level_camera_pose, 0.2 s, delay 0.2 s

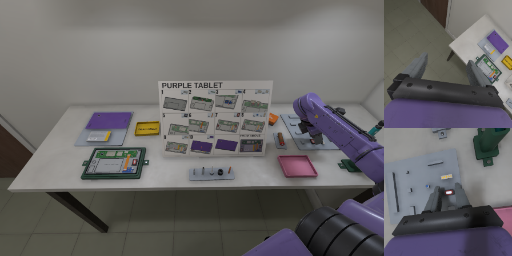R 527 561 489, 56 83 1, 1 0 -100, 34. L -548 249 111, -41 77 49, 77 0 64, 94. Base. Head -26 46. Camera 602, 0 72 70, 100 0 0
R632640372556583501501500400034 L363562278459577549577500564094 B500500500 E500500

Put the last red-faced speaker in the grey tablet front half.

R632642372556583501501500400034
